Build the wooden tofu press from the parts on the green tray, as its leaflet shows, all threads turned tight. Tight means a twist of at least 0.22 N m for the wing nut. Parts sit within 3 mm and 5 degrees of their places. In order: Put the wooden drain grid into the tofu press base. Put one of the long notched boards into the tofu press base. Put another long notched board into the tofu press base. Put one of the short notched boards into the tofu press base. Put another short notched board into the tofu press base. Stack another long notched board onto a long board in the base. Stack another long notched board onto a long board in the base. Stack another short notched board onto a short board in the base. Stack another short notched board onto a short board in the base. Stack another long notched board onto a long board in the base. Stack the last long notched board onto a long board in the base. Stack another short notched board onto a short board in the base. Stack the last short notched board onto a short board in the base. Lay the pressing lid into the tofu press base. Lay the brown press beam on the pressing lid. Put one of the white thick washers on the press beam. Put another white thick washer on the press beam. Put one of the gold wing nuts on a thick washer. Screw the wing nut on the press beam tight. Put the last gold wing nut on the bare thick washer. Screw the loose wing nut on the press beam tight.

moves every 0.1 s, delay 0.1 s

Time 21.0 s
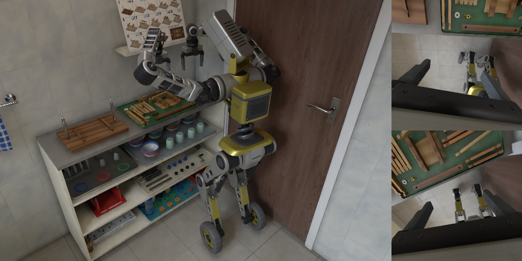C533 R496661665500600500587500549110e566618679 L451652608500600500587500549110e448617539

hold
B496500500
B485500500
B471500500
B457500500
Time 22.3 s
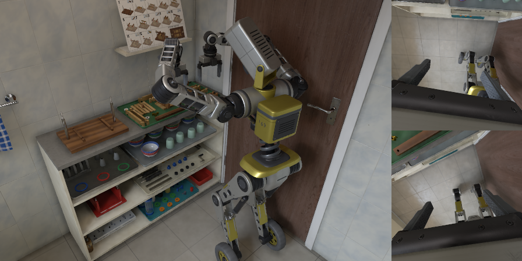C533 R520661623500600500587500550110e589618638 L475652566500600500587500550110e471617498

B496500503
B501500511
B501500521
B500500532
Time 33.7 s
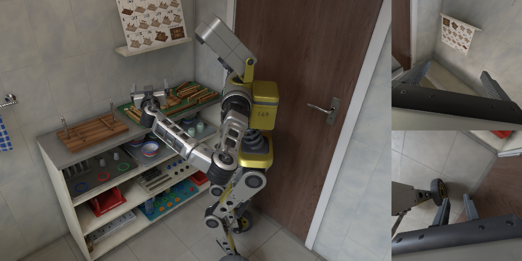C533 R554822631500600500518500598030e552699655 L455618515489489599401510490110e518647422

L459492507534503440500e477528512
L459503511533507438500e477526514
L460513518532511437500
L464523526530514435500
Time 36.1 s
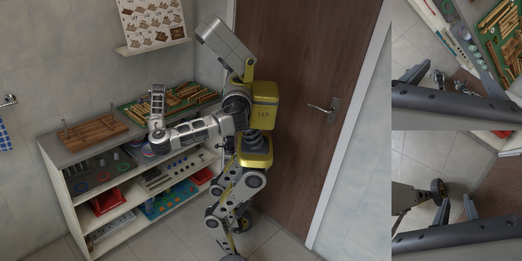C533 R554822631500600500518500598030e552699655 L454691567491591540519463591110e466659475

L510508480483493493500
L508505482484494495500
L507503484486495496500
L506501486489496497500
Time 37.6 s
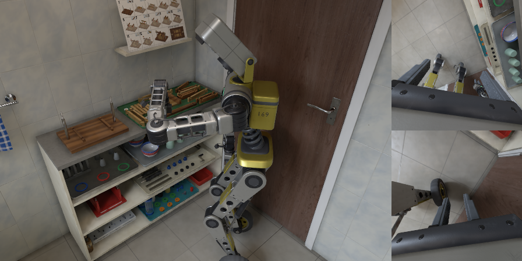C533 R554822631500600500518500598030e552699655 L460694553500600500501500600110e464652482

B518500477
B531499462
B541498449
R501500500 B549497439
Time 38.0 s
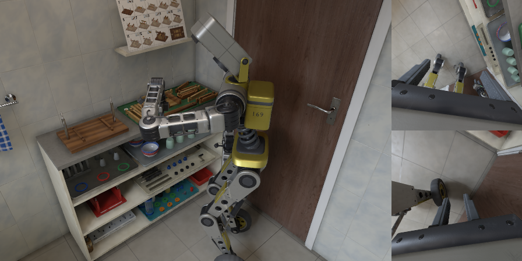C533 R553822633500600500524500597030e552699656 L454694561500600500507500600110e453652490

R501500500 L500500501 B554497431
B558496427
B558496427
L500500501 B555496431
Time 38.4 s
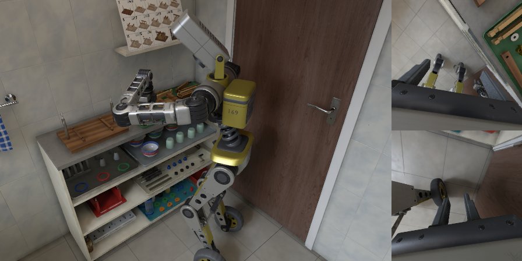C533 R548822639500600500543500590030e552699662 L437694588500600500527500596110e422652519

B550497436
B543498445
B534498456
R500500500 B524499470
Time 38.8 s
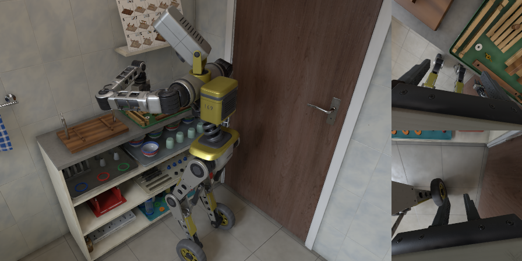C533 R545822645500600500560500580030e553699667 L426694617501600500545500589110e397652552

B512500484
L500500498 B503500490
R499500500 B499500480
R500500500 B499500462
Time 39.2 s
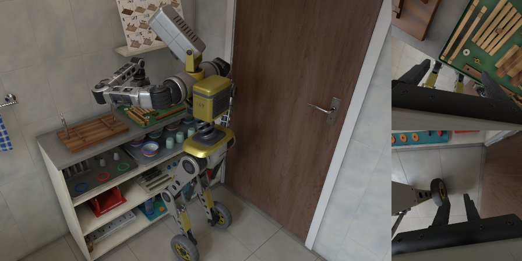C533 R545822647500600500565500576030e554699669 L424694627501600500551500586110e391652564

B500500448
R501500500 L501500501 B501500445
B501500450
B500500464
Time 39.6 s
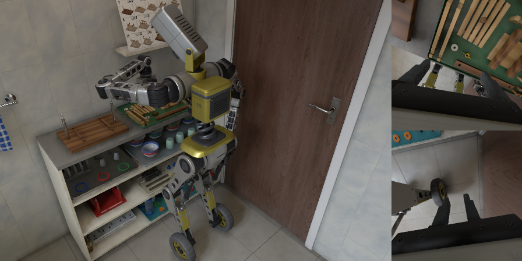C533 R555822641500600500575500567030e567699661 L433694637500600500562500578110e392652579

L499500500 B500500483
R499500501 L499500499
hold
hold
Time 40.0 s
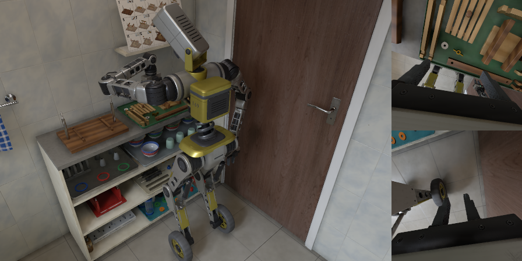C533 R559822638500600500579500561030e573699657 L437694642500600500567500574110e392652587

hold
L498499503500501500460
L495501506500501500460
L491510509500502500460
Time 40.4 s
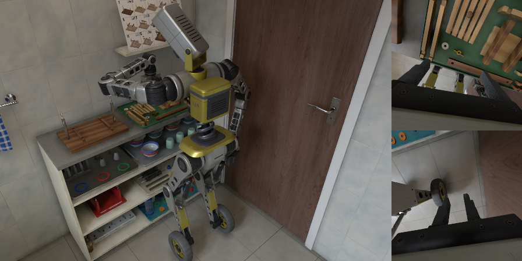C533 R559822638500600500579500562030e573699657 L437694642500600500567500574110e392652587

L489520512500503500460
L487523513500504500465
L487521514500504500500
L485523516500504501500
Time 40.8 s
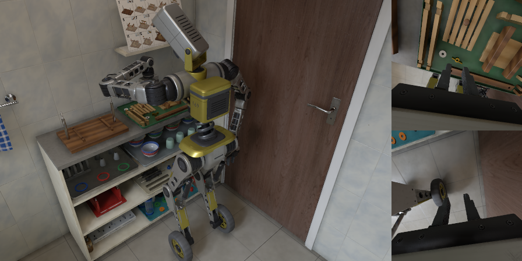C533 R559822638500600500579500562030e573699657 L432701647501600500571500571024e393655587

L483526520501505501500
L481525522500505500500
L479521523500504500500
L480514522501504500500
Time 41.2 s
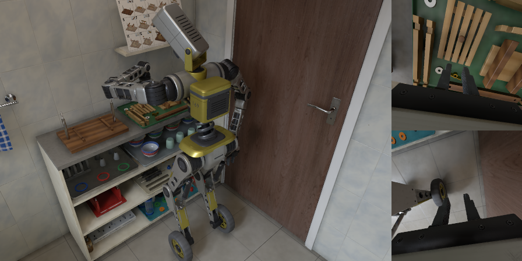C533 R559822638500600500579500562030e573699657 L425711655500600499575500566024e395659590

L482509520501504500500
L488508515
L493510508500501501500
L497507503
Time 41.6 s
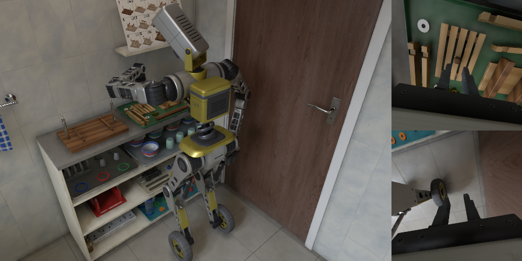C533 R559822638500600500579500562030e573699657 L417716663501600500579500562024e399661594

hold
hold
hold
L500504500
L500508500
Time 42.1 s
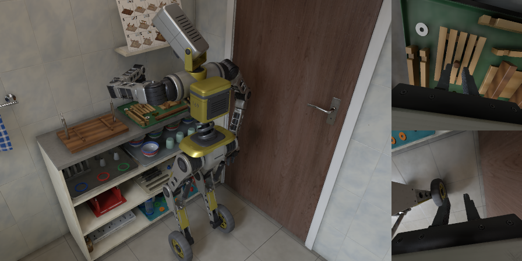C533 R559822638500600500579500562030e573699657 L417718664500600500579501561024e400661594

L500511500
L500511500
L500510500501500499500
L500509500e499501499
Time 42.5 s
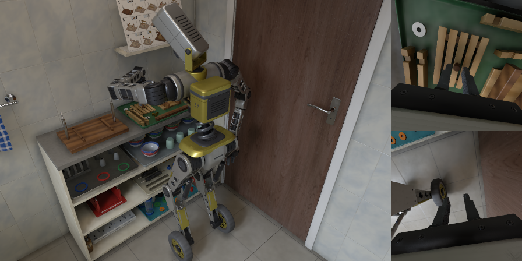C533 R559822638500600500579500562030e573699657 L416722664500600499579501562024e400663594

L500507500500500500500
L500505501
hold
hold
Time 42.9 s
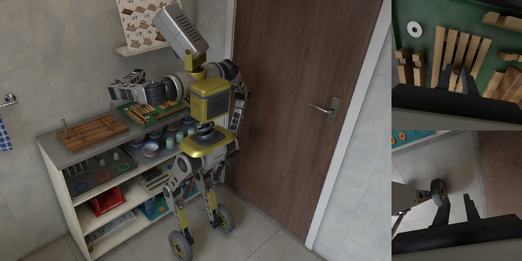C533 R559822638500600500579500562030e573699657 L416725664500600500579500562024e400664594

hold
L500500500500500500476
hold
hold
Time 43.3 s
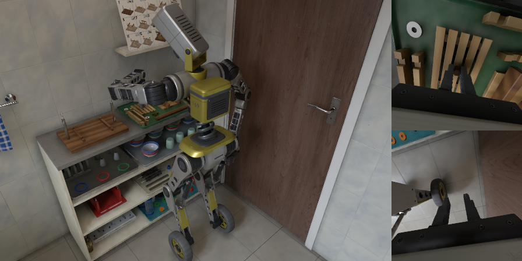C533 R559822638500600500579500562030e573699657 L416726664500600500579500562015e400664594

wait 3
L500490499
L500481498500501500500
L500477493500503500500
L499479485500507500500
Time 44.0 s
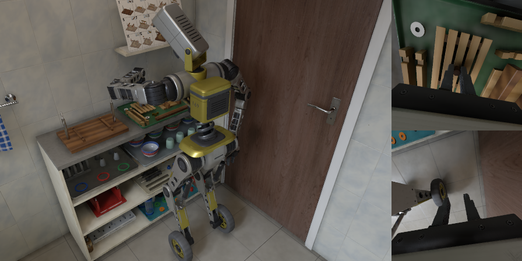C533 R559822638500600500579500562030e573699657 L416722664500600500579500561015e400662594

L497483474500512500500
L494488465500515500500
L491493458500517500500
L489496455499519500500
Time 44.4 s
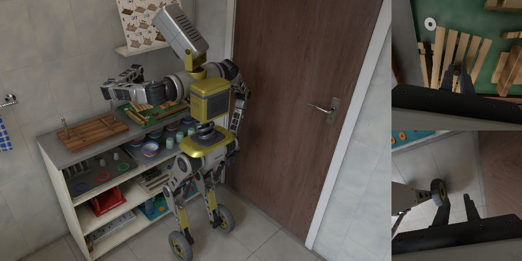C533 R559822638500600500579500562030e573699657 L415714654500600501588500548015e392659585

L487498453499519500500e481494458
L486499452499519499500
L485500451499519499500
L486500452499519500500
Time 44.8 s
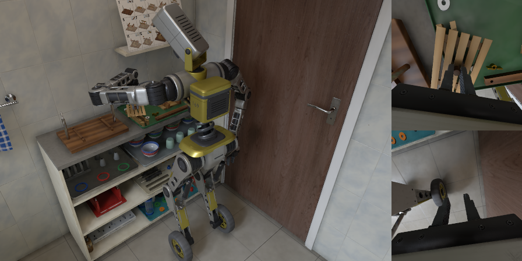C533 R559822638500600500579500562030e573699657 L410713634500600501598500521015e384658566

L486499453500518500500
L486499453500518500500
L485499453499519500500
L483498455499519500500
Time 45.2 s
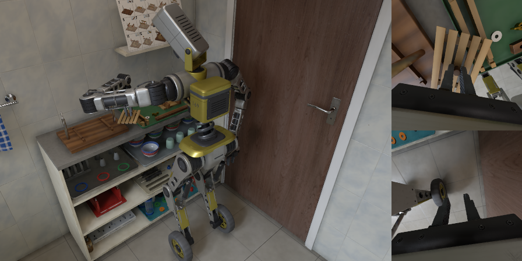C533 R559822638500600500579500562030e573699657 L404713613500600501600500494015e381655544

L478498457499518500500
L473498460500518500500
L468499469500517500500
L465500479500516500500
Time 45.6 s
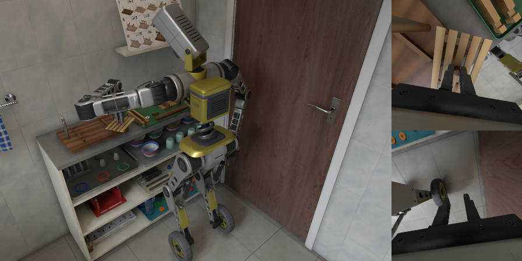C533 R559822638500600500579500562030e573699657 L395712594500600500594500466015e385651522

L460500491499516500500
L455500501499516501500
L452498510500517501500
L452496514500518500500e492501521
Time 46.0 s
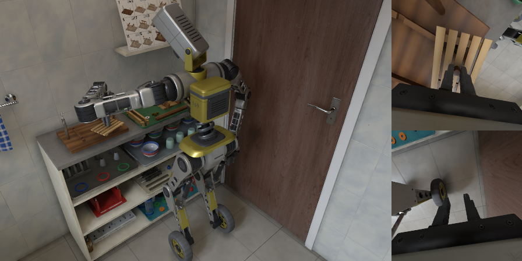C533 R559822638500600500579500562030e573699657 L378712589501600500583499445015e387650518

L458496514500517500500e492499523
L466499512500514501500
L477503509501509501500
L488507505501505501500
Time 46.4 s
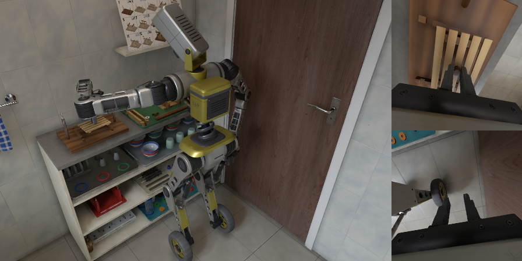C533 R559822638500600500579500562030e573699657 L360711594501600499568499426015e384650526

L495506502500502501500
hold
hold
hold
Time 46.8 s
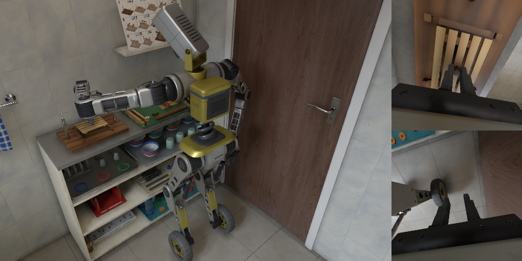C533 R559822638500600500579500562030e573699657 L356713595500600500564500423015e383651529

L500503500
L499507501499500500500
L499509501
L500509501
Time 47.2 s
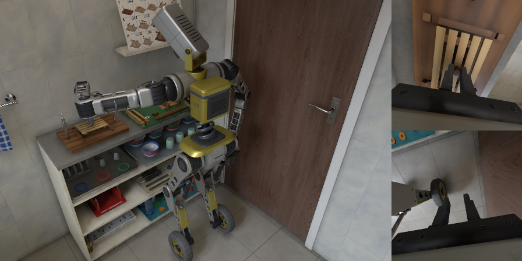C533 R559822638500600500579500562030e573699657 L356714595500600499564499423015e383651529

L501508500
L500507500
L500506500
L500505500
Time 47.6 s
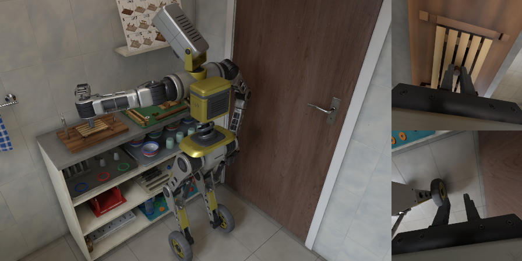C533 R559822638500600500579500562030e573699657 L356718595500600499564499423015e383653530

L500504500
hold
L500501500
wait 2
L500501500500500500510
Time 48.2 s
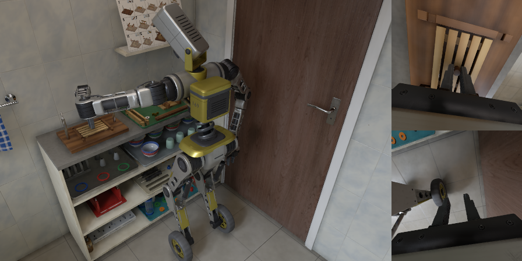C533 R559822638500600500579500562030e573699657 L356720595500600499564499423015e383653530

hold
hold
hold
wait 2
L500491500
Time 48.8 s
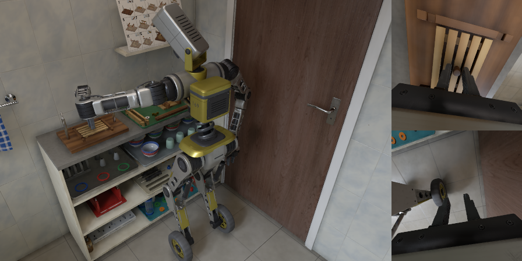C533 R559822638500600500579500562030e573699657 L356720595500600499564499423025e383653530

L501482500
L503481500500498500500
L507486500500495500500
L514494500500490500500
